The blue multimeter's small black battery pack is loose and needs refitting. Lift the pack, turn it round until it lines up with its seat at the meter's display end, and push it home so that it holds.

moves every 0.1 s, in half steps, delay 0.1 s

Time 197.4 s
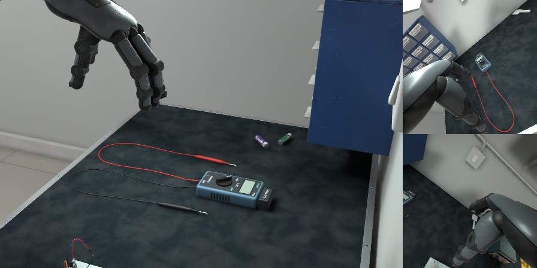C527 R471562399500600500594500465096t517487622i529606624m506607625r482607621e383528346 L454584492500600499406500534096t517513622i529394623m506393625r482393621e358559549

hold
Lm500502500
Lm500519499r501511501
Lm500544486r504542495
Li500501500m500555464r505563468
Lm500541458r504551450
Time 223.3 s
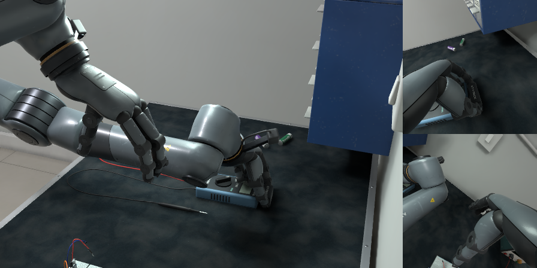C527 R471588399500600500594500465096t517487622i529606624m506607625r482607621e384554346 L530637451537592489485495401026t521484623i526427625m506455564r486457556e422601457

L490534505
L489540507t497479496i498520494
L489544507
L489548507
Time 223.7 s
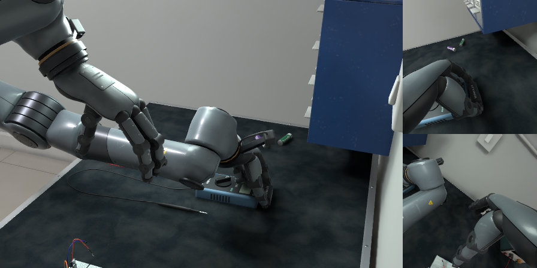C527 R471588398500600500594500465096t517487622i529606624m506607625r482607621e383554346 L530638451538592489483496401026t521483623i526427625m506455564r486457556e422604459

hold
R504502502
L489546509
R504502502
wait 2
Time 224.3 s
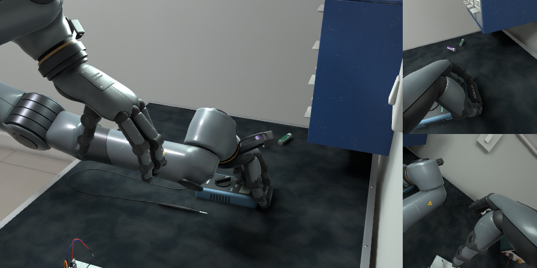C527 R471588398500600500594500465096t517487622i529606624m506607625r482607621e383554346 L530638451538592490483496402026t520483623i526427624m506455564r486457556e422604459

L491536507
L495528507
L498518502
L500510502
L502502502
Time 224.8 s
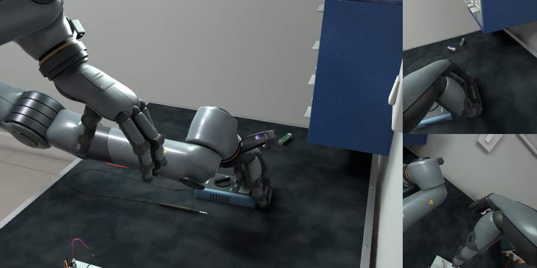C527 R471588399500600500594500465096t517487622i529606624m506607625r482607621e383554346 L530638451537592489484495401026t519483623i526427624m506455564r486457556e422601457

L502496502
L502494500
R500500502 L500490500t502480496i498520495
L498490500t505480496
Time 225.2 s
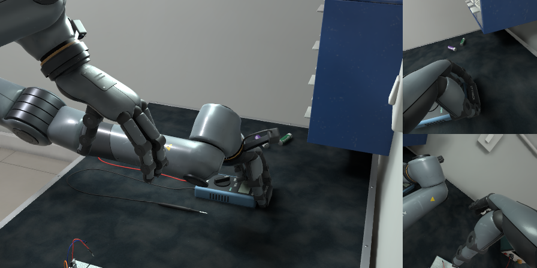C527 R471588399500600500594500465096t517487622i529606623m506607625r482607621e384554346 L530637451536593489485494401025t515483623i526428624m506455564r486457556e422600457

R498500500 L500492500
L502494498
R500500498
hold
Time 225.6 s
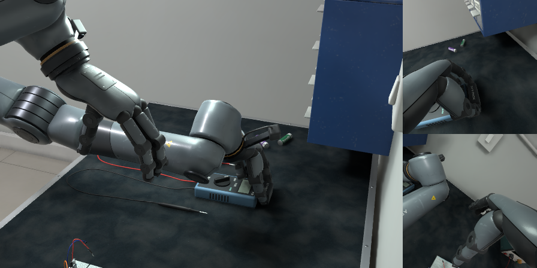C527 R471588399500600500594500465096t517487622i529606623m506607625r482607621e383554346 L530635451536593489485494401025t517483623i526427625m506455564r486457556e423599456

R500500502 L498500502
hold
hold
L500488502500498500500t505480497
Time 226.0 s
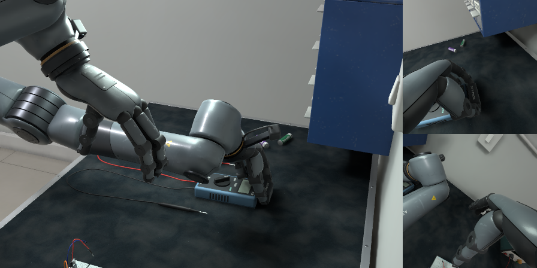C527 R471588399500600500594500465096t517487622i529606624m506607625r482607621e384554346 L530635451536593489485494401025t517483623i526427625m506455564r486457556e423599457

L500478502500496500500
L500470502500496500500
L500472502
L502482500
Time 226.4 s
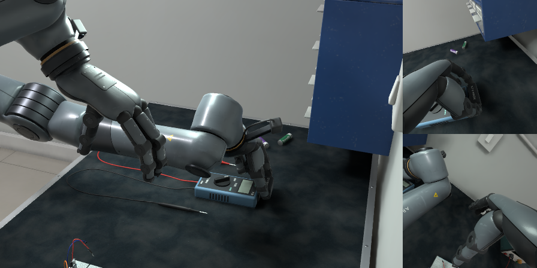C527 R471588399500600500594500465096t517487622i529606624m506607625r482607621e384554346 L530631451536593490487494401026t518484624i526428625m506455564r486457556e423596456

L502500500500500502500
R500502498 L500518498
L498528498500500502500
L498530500500500504500
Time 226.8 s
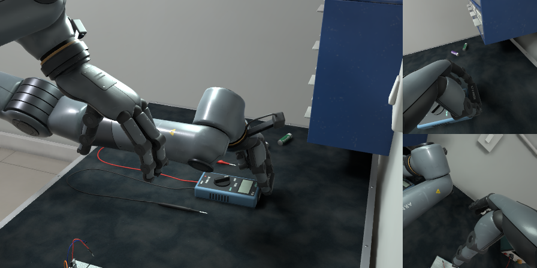C527 R471588399500600500594500465096t517487622i529606624m506607625r482607621e384554346 L530631451535593490487494401026t519484624i526428625m506455564r486457556e424595455

L500524500
L498516500
L496512500
L498508500
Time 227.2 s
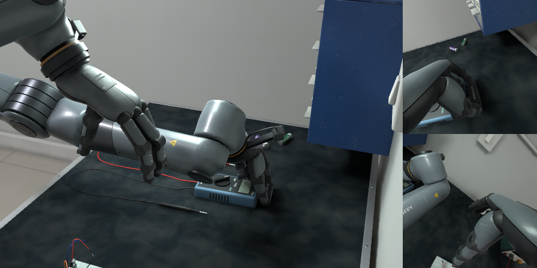C527 R471588399500600500594500465096t517487622i529606623m506607625r482607621e383554346 L530636451533594490488494401026t519484624i526428625m506455564r486457556e423595453

L500506502
L500504500
hold
hold
